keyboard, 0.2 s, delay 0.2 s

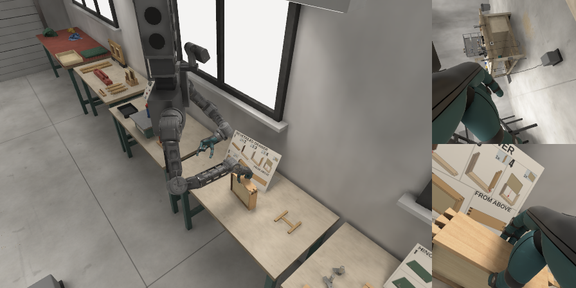R 155 1314 1213, 0 100 -1, 86 1 51, 54, tips 15 13 125, 24 81 125, 6 81 125, -10 43 56. L -102 1179 1304, -23 52 -82, 96 0 -27, 50, tips 15 -2 124, 15 -91 126, 6 -44 74, -10 -40 66. Base. Camera 2326, -1 64 77, 100 2 0

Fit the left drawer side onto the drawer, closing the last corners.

R> x15
